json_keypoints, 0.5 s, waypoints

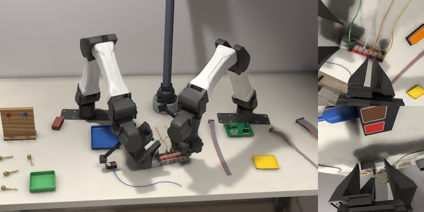R 342 -82 18, -27 62 -74, -93 -36 4, 68. L 319 21 59, -16 -9 -98, -51 86 1, 13. Camera 1728 -114 1160, -83 4 -55, 2 100 5
{"right": {"points": [374.5, -156.3, 106.5, 383.4, -66.5, 15.9, 301.3, -98.2, 19.2]}, "left": {"points": [338.9, 31.8, 177.1, 311.0, 35.5, 59.3, 327.9, 7.3, 59.0]}}

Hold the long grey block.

{"right": {"points": [375.9, -143.2, 103.4, 388.3, -52.1, 14.5, 305.7, -83.1, 15.1]}, "left": {"points": [340.8, 30.1, 174.1, 314.3, 32.3, 55.9, 331.2, 4.1, 56.2]}}
